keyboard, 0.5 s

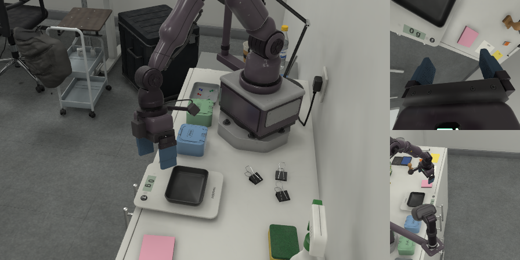R -68 619 707, 9 95 -30, 56 -30 -77, 94. Camera 803, 2 61 79, 100 -3 0

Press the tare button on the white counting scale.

esc
